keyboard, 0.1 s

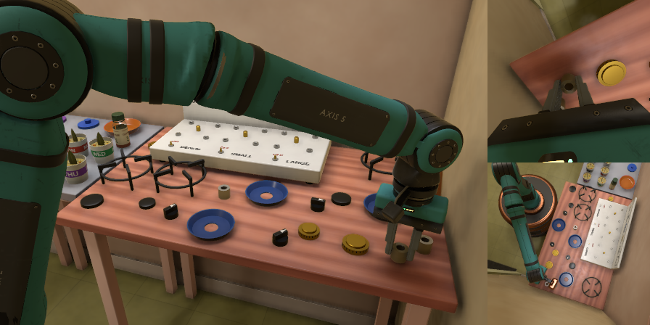R 279 491 547, 0 100 0, -87 0 48, 27. Camera 522, -1 48 88, 100 2 0

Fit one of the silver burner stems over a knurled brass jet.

> a5 r6 w14 q3 x9
